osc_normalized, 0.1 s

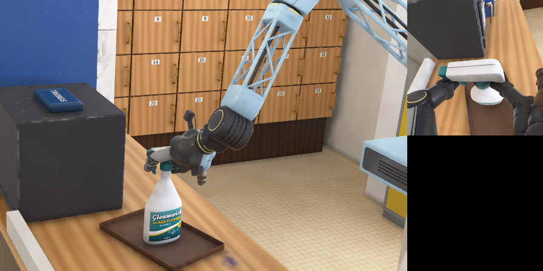R 449 645 222, 75 21 -62, 7 -97 -25, 54, tips 0 -41 175, 30 115 165, 0 37 177, -30 114 166. Camera -1023 1377 888, 82 -47 -33, -47 -88 8

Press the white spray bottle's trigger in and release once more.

[0.000, 0.000, 0.000, -0.012, -0.004, 0.000, 0.55, 0.000, 0.019, -0.004, 0.000, -0.013, 0.006, 0.000, -0.019, -0.005, 0.000, -0.016, 0.011]
